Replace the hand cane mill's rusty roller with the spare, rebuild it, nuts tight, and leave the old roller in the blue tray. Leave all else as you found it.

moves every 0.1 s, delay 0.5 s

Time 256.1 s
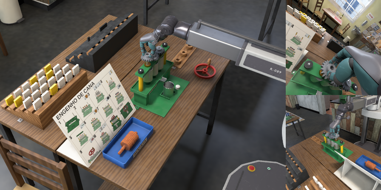C544 R505755583500600499422500563022t515526622i525562623m506564623r492529564l483531557e552707559

R500510500
R501506501
hold
hold
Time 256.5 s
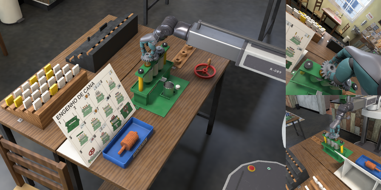C544 R505756583500600501423499564022t515526622i525562623m506564623r492529564l483531557e552709557

hold
Ri496486496m500487494
hold
hold
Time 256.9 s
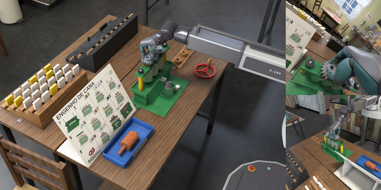C544 R505759583500600502423499564022t515526622i525562623m506564623r492529564l483531557e552711557

R500500501500497499500
R500501501500494499500
R500501501500493500500
R500501501500493500500
R500502501499493499500
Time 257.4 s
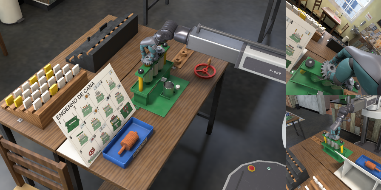C544 R505759583500600502423499564022t515526622i523563623m506564623r492529564l483531557e552711557

R500503501499494499500
R500507501500496500500
R501511500
R501509500
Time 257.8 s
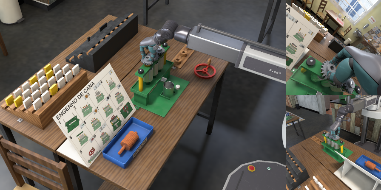C544 R505760583500600502417499555022t515526622i523563623m506564623r492529564l483531557e553712559

R500503501
hold
hold
hold
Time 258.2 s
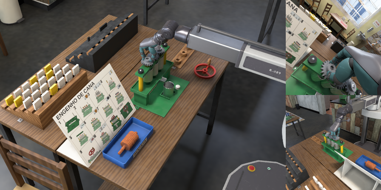C544 R505763583501600501414500551022t516526622i523563623m506564623r492529564l483531557e553714561

R500500501t501513496i499493498m500494497r500500499
R500499501t501500500i500501500m500499500r500500501
Rt500499500m500501500r499500500
Rr500500499
Rt500500499i500501500m500501500r500500499
R500498501t500499500m500501500
R501489501t500496500i500505500m500505500r500500501l500500501
R503479502t499492500i500510500m500509500r500500503l500500502
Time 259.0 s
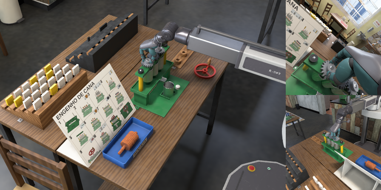C544 R505764583501600501414500551025t516525622i524564623m506565623r492529565l483531557e553715561

R510475507t499491500i500512500m500512500l500500508
R518474513500499500500t499491500i500512500m500512500r499502508l500500506
R525478517499498500500t500490500i500511500m500511500r499502507l499501509
R528483518499497500500t500490500i500511500m500511500r499502506l500501506
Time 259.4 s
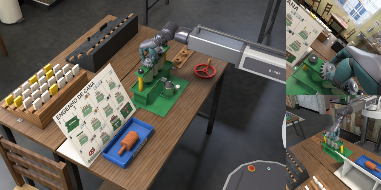C544 R505760583501600502414500551032t516522622i524568623m506568623r492529566l483531557e553713561

R524490516t500489500i500511499m500511500l500501506
R521495514500498500500t500489500i500511498m500512500r500501503
R524498516500498500500t500489500i500510498m500511500
R529500519500498500500t500490500i500509498m500510500l500501502
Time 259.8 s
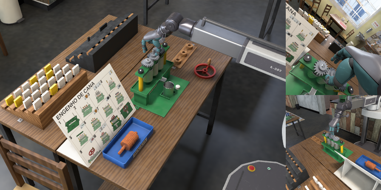C544 R513751588500600501413500550055t515512622i524581623m506582623r492530573l482531564e560704565

R527502518500498500500t500494500
R522503515500498499500t500498500
R524506517500498499500
R530510520500498500500
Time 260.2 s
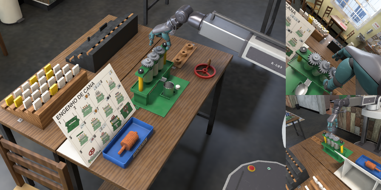C544 R525748595500600501411500546085t515497622i524597621m506597623r491532578l482532570e570702571

R537514524500497500500
R541518527499496500500
R541522527499497500500
R539527525500497500500
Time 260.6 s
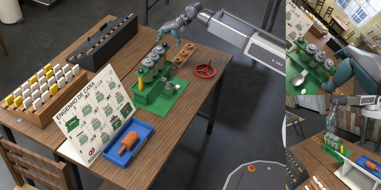C544 R535749602500600501410500544093t515493622i524601620m506602623r491532578l482532570e581703577

R534534522500497499500
R529541519500498499500
R525544517500498500500
R524545516500498500500
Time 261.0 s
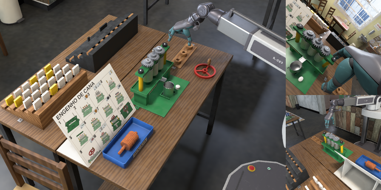C544 R554758614499600500408499539093t515493622i524601620m506602623r491532578l482532570e597710587

R524546516500498499500
R524546516500498499500
R524546516500498500500
R523544515500498500500
